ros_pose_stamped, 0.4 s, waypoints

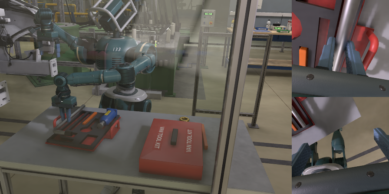R 350 -226 343, 0 0 -100, 0 -100 0, 110. L 502 -3 63, 0 0 -100, 22 -98 0, 20. Base. Camera 1366 865 641, -84 -41 -36, -45 89 2
right_pose: {position: {x: 0.3497, y: -0.2265, z: 0.3426}, orientation: {x: -1.000, y: 0.000, z: 0.000, w: 0.000}}
right_gripper: {position: 0.1100}
left_pose: {position: {x: 0.5020, y: -0.0030, z: 0.0633}, orientation: {x: -0.994, y: -0.111, z: 0.001, w: 0.000}}
left_gripper: {position: 0.0196}
base: {forward: 0.0000, left: 0.0000, turn_left: 0.000}

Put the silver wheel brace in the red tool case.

right_pose: {position: {x: 0.3494, y: -0.2264, z: 0.3427}, orientation: {x: -1.000, y: 0.000, z: 0.000, w: 0.000}}
left_pose: {position: {x: 0.4996, y: -0.0029, z: 0.0542}, orientation: {x: -0.994, y: -0.107, z: -0.003, w: 0.001}}
left_gripper: {position: 0.0000}
